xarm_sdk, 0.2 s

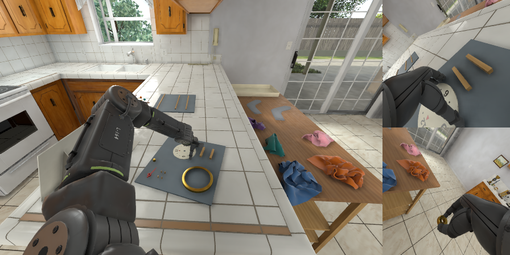R 742 -202 107, 0 0 -100, 95 -32 0, 8, tips 14 26 104, 12 56 106, 5 38 53, -9 36 47, -18 35 42. L 542 521 18, 1 0 -100, -87 -48 -1, 81, tips 12 12 103, 18 -90 104, 4 -91 105, -10 -91 101, -24 -89 85. Base. Head 48 33. Camera 115 67 568, 56 62 -54, 74 -67 0
right.set_servo_cartesian([741.9, -202.1, 106.8, -180.0, 0.0, 71.6])
right.set_gripper_position(80)
right.move_thumb(13.5, 26.5, 104.1)
right.move_index(12.2, 55.8, 106.1)
right.move_middle(5.5, 37.6, 52.6)
right.move_ring(-8.7, 35.8, 47.0)
right.move_little(-18.5, 35.0, 42.3)
left.set_servo_cartesian([542.0, 520.7, 18.3, -179.3, -0.1, -61.0])
left.set_gripper_position(850)
left.move_thumb(12.5, 11.6, 102.8)
left.move_index(17.7, -90.0, 103.9)
left.move_middle(4.4, -91.1, 104.5)
left.move_ring(-10.3, -91.1, 101.4)
left.move_little(-23.5, -88.7, 85.2)
base.move(0.0, 0.0, 0.0)
head.move(47.7, 32.7)

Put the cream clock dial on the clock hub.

right.set_servo_cartesian([742.0, -202.2, 106.9, -180.0, 0.0, 71.6])
right.set_gripper_position(0)
right.move_thumb(13.6, 41.5, 99.1)
right.move_index(14.5, 39.0, 101.2)
right.move_middle(5.4, 37.6, 52.6)
right.move_ring(-9.0, 35.2, 46.9)
right.move_little(-18.2, 35.0, 42.2)
left.set_servo_cartesian([531.7, 532.1, 17.2, -179.6, 0.0, -60.9])
left.move_thumb(12.6, 12.3, 102.6)
left.move_index(17.7, -89.6, 103.7)
left.move_middle(2.8, -90.2, 105.1)
left.move_little(-23.5, -89.5, 84.5)
head.move(47.6, 32.7)
